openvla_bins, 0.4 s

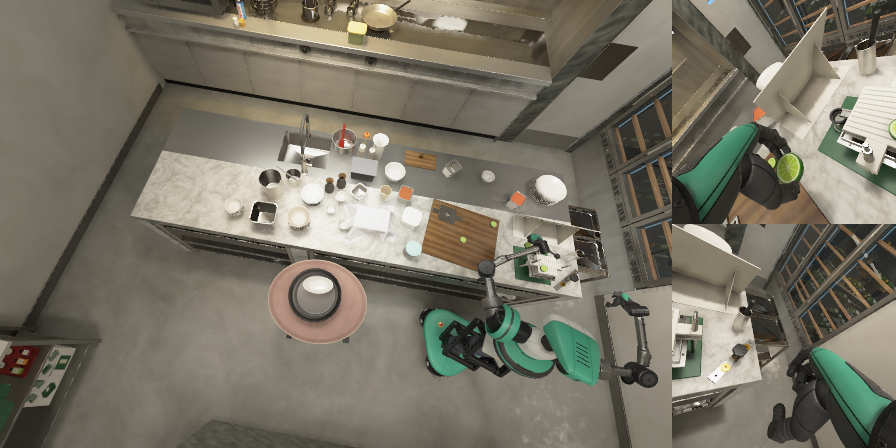R 1599 446 1640, -5 38 93, 77 -57 28, 26, tips 16 18 107, 16 76 107, 6 43 75, -10 40 66, -21 39 59. L 1249 137 1812, -6 37 93, -61 72 -33, 40, tips 15 -19 124, 24 -73 125, 6 -73 125, -10 -42 56, -22 -42 51. Base. Camera 1925, 5 -37 -93

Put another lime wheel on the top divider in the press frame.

128 128 128 128 128 128 70 128 128 128 128 128 128 128 128 128 128 128 128 128 128 128 192 147 104 127 140 158 67 128 128 128 128 128 128 128 128 128 128 128 128 128 128 128 128 128 128
